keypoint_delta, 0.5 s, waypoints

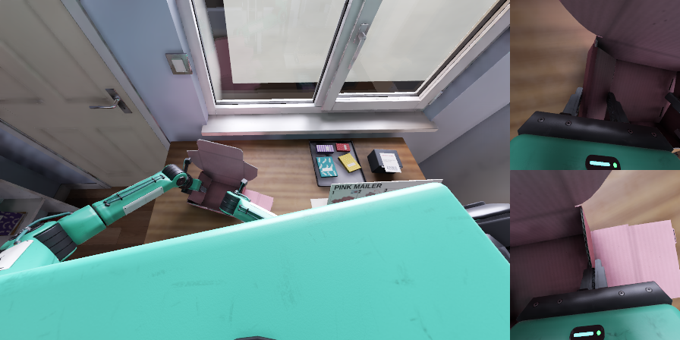R -68 847 315, 11 91 39, 96 0 -27, 2. L -275 819 364, 18 97 16, 95 -13 -28, 47. Base. Head -12 60. Camera 865, 0 87 50, 100 0 0

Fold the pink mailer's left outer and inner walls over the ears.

R502512499505500500497500503 L491528470476481584507464575 B500500500
